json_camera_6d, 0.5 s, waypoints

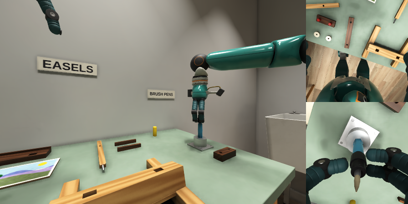R 188 80 445, 0 100 1, -49 1 -87, 21, tips 0 -19 129, 12 19 130, -12 18 131. L -239 -145 156, 0 100 1, 69 0 73, 126, tips 0 75 145, 12 -74 147, -12 -74 147. Base. Camera 181, 0 -100 -1
{"right": {"position": [0.188, 0.080, 0.445], "rotation": [0.869, 0.003, -0.494, -0.494, 0.014, -0.869], "gripper": 0.021, "thumb": [0.000, -0.019, 0.129], "index": [0.012, 0.019, 0.130], "middle": [-0.012, 0.018, 0.131]}, "left": {"position": [-0.239, -0.145, 0.156], "rotation": [-0.725, -0.005, 0.688, 0.688, -0.005, 0.725], "gripper": 0.126, "thumb": [0.000, 0.075, 0.145], "index": [0.012, -0.074, 0.147], "middle": [-0.012, -0.074, 0.147]}, "base": [0.000, 0.000, 0.000]}

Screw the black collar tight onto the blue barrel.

{"right": {"position": [0.188, 0.080, 0.445], "rotation": [0.948, -0.006, 0.317, 0.317, 0.014, -0.948], "gripper": 0.021, "thumb": [0.000, -0.019, 0.129], "index": [0.012, 0.019, 0.130], "middle": [-0.012, 0.018, 0.131]}, "left": {"position": [-0.239, -0.145, 0.156], "rotation": [-0.726, -0.005, 0.688, 0.688, -0.005, 0.726], "gripper": 0.126, "thumb": [0.000, 0.075, 0.145], "index": [0.012, -0.074, 0.147], "middle": [-0.012, -0.074, 0.147]}, "base": [0.000, 0.000, 0.000]}
